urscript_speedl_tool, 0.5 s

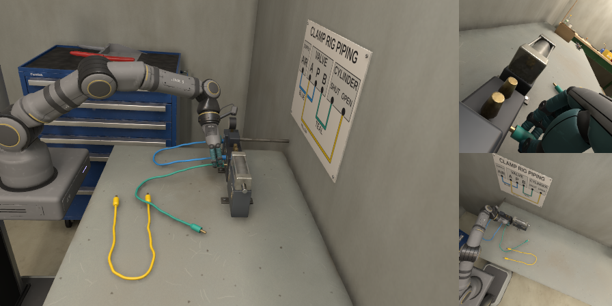R 9 514 864, 19 98 -7, 0 -7 -100, 7, tips 12 28 104, 20 47 105, 5 47 106. Base. Camera 571, 4 48 87, 100 -9 0

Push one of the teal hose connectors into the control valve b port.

speedl(in_tool([0.016, -0.007, 0.003, 0.00, 0.00, 0.00]), a=5)
rq_move(255)
set_thumb([0.000, 0.002, -0.003])
set_index([-0.001, -0.005, -0.001])
set_middle([-0.002, -0.004, -0.002])
set_base([0.000, 0.000, 0.000])
